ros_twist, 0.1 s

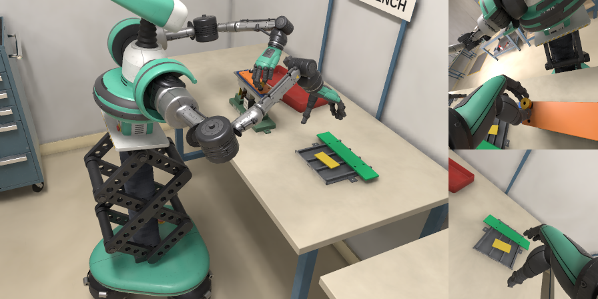R 494 -402 1069, 1 0 -100, 100 0 1, 96, tips 15 -12 123, 21 106 124, 4 106 125, -13 107 122, -28 104 102. L 454 -79 1044, 0 1 -100, 87 50 1, 22, tips 14 -27 125, 24 -64 126, 6 -64 126, -10 -40 66, -22 -39 60. Base. Camera -255 -1315 1750, 34 74 -58, 92 -40 2

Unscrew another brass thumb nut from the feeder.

right_twist: {linear: {x: 0.000, y: 0.000, z: 0.000}, angular: {x: 0.00, y: 0.00, z: 0.00}}
right_gripper: {position: 0.096}
right_thumb: {thumb_x: 0.000, thumb_y: 0.000, thumb_z: 0.000}
right_index: {index_x: 0.000, index_y: 0.000, index_z: 0.000}
right_middle: {middle_x: 0.000, middle_y: 0.000, middle_z: 0.000}
right_ring: {ring_x: 0.000, ring_y: 0.000, ring_z: 0.000}
right_little: {little_x: 0.000, little_y: 0.000, little_z: 0.000}
left_twist: {linear: {x: -0.001, y: 0.000, z: -0.004}, angular: {x: 0.07, y: 0.00, z: 0.59}}
left_gripper: {position: 0.008}
left_thumb: {thumb_x: 0.005, thumb_y: -0.062, thumb_z: -0.008}
left_index: {index_x: -0.007, index_y: 0.039, index_z: -0.005}
left_middle: {middle_x: 0.000, middle_y: -0.032, middle_z: -0.006}
left_ring: {ring_x: 0.000, ring_y: 0.000, ring_z: 0.000}
left_little: {little_x: 0.000, little_y: 0.000, little_z: 0.000}
cmd_vel: {linear: {x: 0.000, y: 0.000}, angular: {z: 0.00}}
